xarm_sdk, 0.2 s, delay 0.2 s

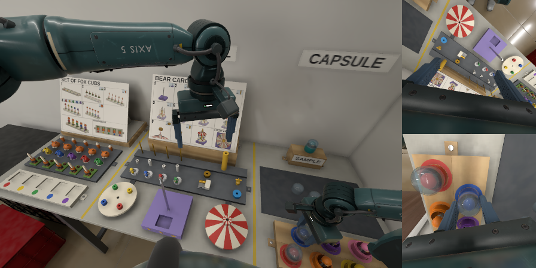R 256 -375 51, 0 -1 -100, 99 -15 0, 43. L 408 -75 361, 0 0 -100, 0 100 0, 110. Base. Head -10 40. Camera 111 -13 630, 76 -13 -64, -17 -98 0
right.set_servo_cartesian([255.7, -374.8, 50.5, -179.9, 0.8, 81.2])
right.set_gripper_position(329)
left.set_servo_cartesian([407.9, -74.9, 361.0, -179.9, 0.1, -180.0])
left.set_gripper_position(850)
base.move(0.0, 0.0, 0.0)
head.move(-10.0, 40.0)

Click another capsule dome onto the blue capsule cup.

right.set_servo_cartesian([255.4, -375.2, 50.7, -179.9, 0.6, 80.8])
right.set_gripper_position(437)
left.set_servo_cartesian([409.4, -76.5, 360.8, -180.0, 0.0, -180.0])
head.move(-10.1, 40.0)
